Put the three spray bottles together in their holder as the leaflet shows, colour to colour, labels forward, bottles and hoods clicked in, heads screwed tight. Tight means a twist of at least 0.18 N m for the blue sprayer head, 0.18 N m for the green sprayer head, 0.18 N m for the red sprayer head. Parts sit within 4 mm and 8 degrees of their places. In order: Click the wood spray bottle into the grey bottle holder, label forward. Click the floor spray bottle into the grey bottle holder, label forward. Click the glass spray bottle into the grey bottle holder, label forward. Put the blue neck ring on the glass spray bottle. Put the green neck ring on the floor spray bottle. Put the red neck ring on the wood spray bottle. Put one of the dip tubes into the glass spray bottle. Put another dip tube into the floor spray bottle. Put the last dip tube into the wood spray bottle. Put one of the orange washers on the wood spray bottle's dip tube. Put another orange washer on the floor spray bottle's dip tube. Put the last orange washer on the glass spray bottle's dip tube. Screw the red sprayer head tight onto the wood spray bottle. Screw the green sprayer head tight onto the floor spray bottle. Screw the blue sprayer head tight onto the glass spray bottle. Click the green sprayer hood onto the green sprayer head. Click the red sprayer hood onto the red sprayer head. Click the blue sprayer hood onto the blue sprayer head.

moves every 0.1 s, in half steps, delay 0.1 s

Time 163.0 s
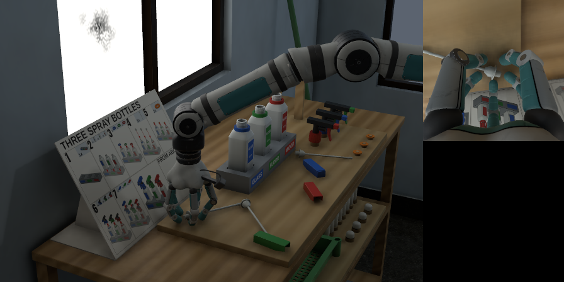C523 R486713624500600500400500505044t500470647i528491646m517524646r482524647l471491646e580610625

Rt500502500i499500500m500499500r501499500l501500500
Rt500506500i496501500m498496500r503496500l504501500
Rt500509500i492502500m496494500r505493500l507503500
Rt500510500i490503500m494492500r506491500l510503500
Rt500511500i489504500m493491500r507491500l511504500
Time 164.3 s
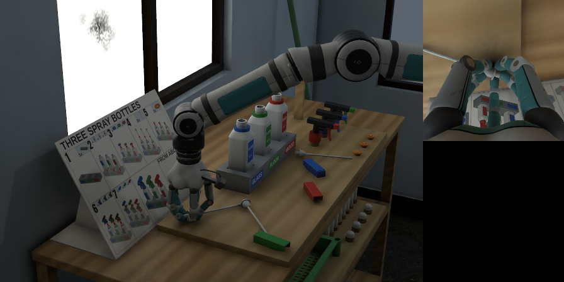C523 R486713624500600500400500505020t500482647i516496646m510516646r493514645l481494647e580610625

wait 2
R504476501
R505454506501500504500t500510495r500491496
R509438518500498513500
R518432529500498519500
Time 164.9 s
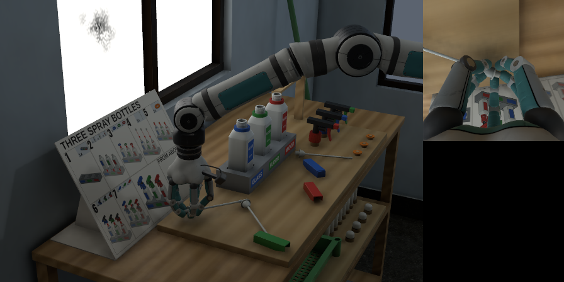C523 R486707625497600500400497505020t500482647i516495646m510516646r492514646l480494647e583600626

R527426535498506527500m495489494r499490497
R532424539498518533500
R536424540498524535500
R541420544495528536500
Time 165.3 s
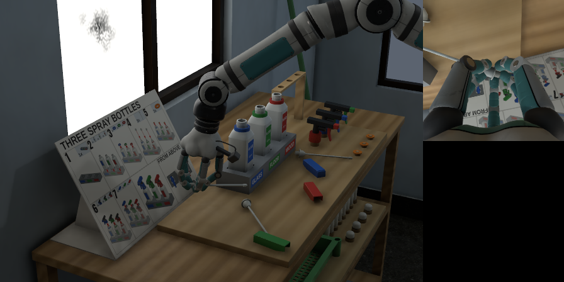C523 R491690633475597501404476513020t500481647i516495646m510516646r492513646l480493647e596574630

R543414549493532542500i490501495m496489494r498490496l514505492
R548406555492534548500
R551400560488536553500
R552396562487538557500
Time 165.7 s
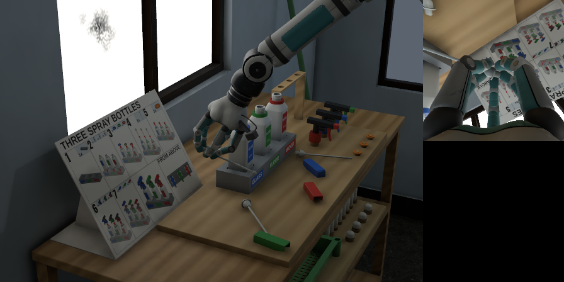C523 R498673642449586505420451534019t500481647i516495646m510516646r492513646l480493647e612558632

R552396562484536558500i490500496m497489495r498491497l515505492
R552396562484534558500
R551396564485530560500
R551400566489528562500
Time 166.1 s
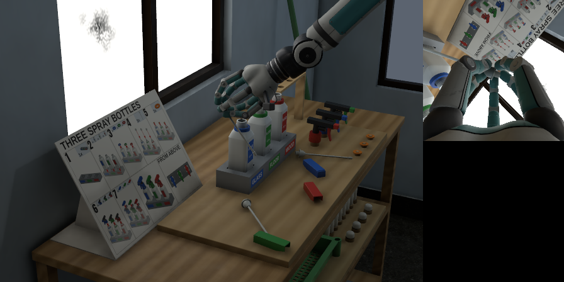C523 R509649656419557515460429559020t500481647i516495646m511515646r492513646l480493647e634545633

R550406568494524561500
R543426566504518554500
R532468554516510536500
R518500537521506521500
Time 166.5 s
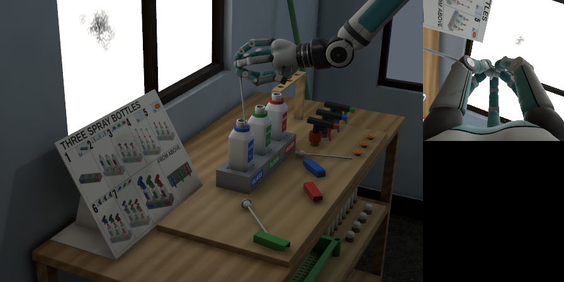C523 R519628670406519528504424565020t500481647i516495646m511515646r492513646l480493647e644541633

R507506519
R502502507503502503500t500511494i490500495m498489495
hold
hold
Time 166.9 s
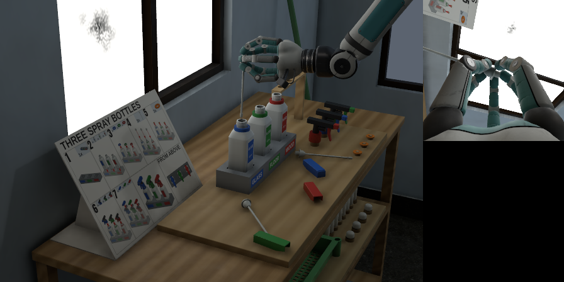C523 R521628675406507532514419558020t500481647i516495646m511515646r492513646l480493647e639543636

hold
hold
R504500501
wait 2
R502516501504500499500
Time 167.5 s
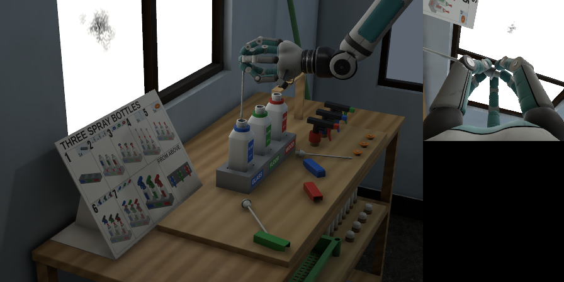C523 R521628675406507532514419557020t500481647i516495646m511515646r492513646l480493647e639543636

R500536500508498496500i490499494m498490495r498492497l516505491
R499552502
R503562503
R504572501
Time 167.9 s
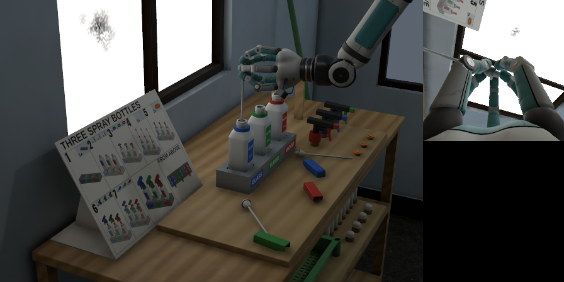C523 R521638675405508532512417555020t500481647i516495645m511515646r492513646l480493647e630547639

R502576501
R502572501
R504564501i490499496m499490496
R506556500
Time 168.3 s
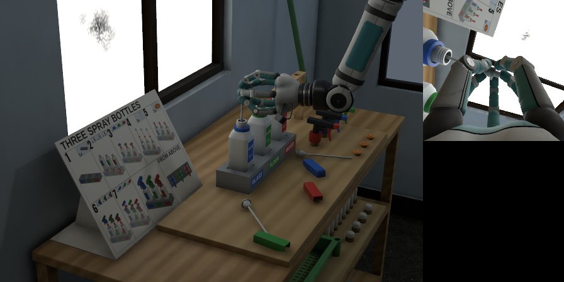C523 R520654675405508532512417555020t500481647i516494645m511515646r492513646l480493647e616556644

R504546501
R502526501
hold
hold
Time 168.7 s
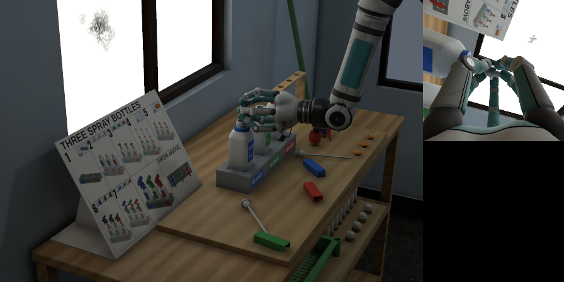C523 R521663676405508532512417555020t500481647i516494646m512515646r492513646l480494647e611561646

hold
hold
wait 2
Rt500512494m497491496l516504491
hold
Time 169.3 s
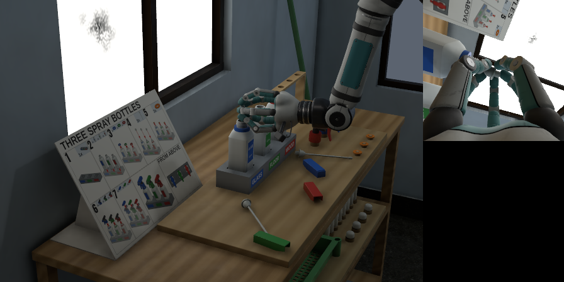C523 R521662675405508532512417555020t500481647i516494646m512515646r492513646l480494647e611561646

hold
R502496501t500506497i495500498m499495498r499496499l508502496
Rt500499500i499500500m500499500r501500500l500501500
Ri501500500m501500500r499500500l499500500
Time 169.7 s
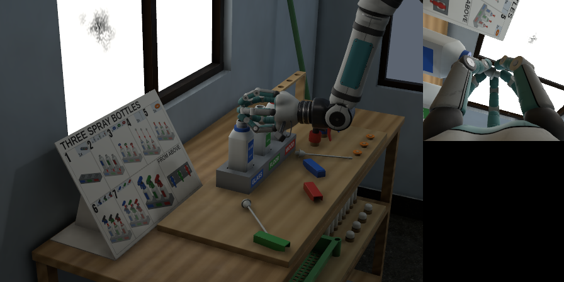C523 R521662675405508532512417555020t500481647i516494646m512515646r492514646l480493647e611561645

R504498501m501501500r499501500
Rt500500499i501499500r498501500
Rt500499500i501499500m501501500l500500499
Rt500495500i505498500m503504500r496504500l496498500
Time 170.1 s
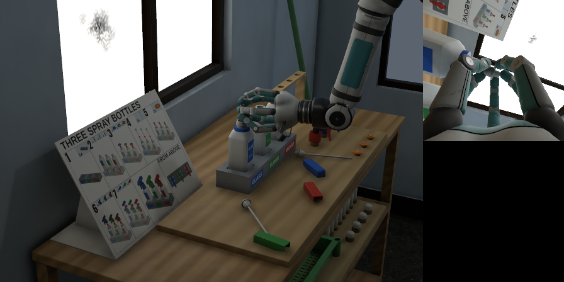C523 R521662675405508532512417555023t500479647i518494646m513516647r492515646l478493647e611561645

Rt500492500i508498500m504507500r492509500l492497499
Rt500490500i511497501m506509500r491510501l490497500
Rt500490500i512497501m507510500r491510501l489497500
Rt500490499i512496500m507510500r492509500l489497500
